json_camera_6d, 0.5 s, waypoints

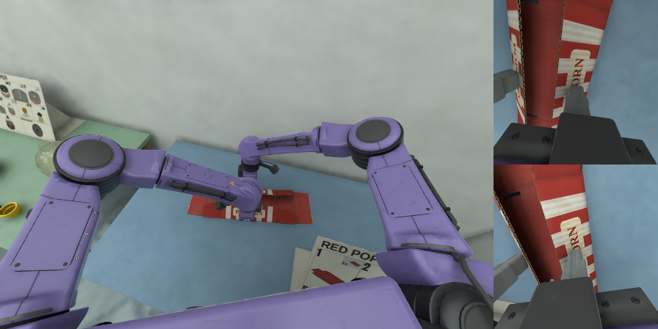R 14 97 743, -1 73 68, 8 -68 73, 0. L 5 181 681, 2 48 88, -8 88 -48, 0. Base. Head -8 52. Camera 687, 0 -62 -79
{"right": {"position": [0.014, 0.097, 0.743], "rotation": [-0.997, -0.063, 0.055, 0.083, -0.677, 0.732], "gripper": 0.000}, "left": {"position": [0.005, 0.181, 0.681], "rotation": [0.997, 0.063, -0.054, -0.082, 0.876, -0.476], "gripper": 0.000}, "base": [0.000, 0.000, 0.000], "head": [-0.140, 0.908]}

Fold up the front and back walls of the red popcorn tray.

{"right": {"position": [0.019, 0.063, 0.757], "rotation": [-0.997, -0.062, 0.054, 0.081, -0.670, 0.737], "gripper": 0.000}, "left": {"position": [0.000, 0.202, 0.652], "rotation": [0.997, 0.064, -0.051, -0.080, 0.882, -0.465], "gripper": 0.000}, "base": [0.000, 0.000, -0.001], "head": [-0.138, 0.907]}
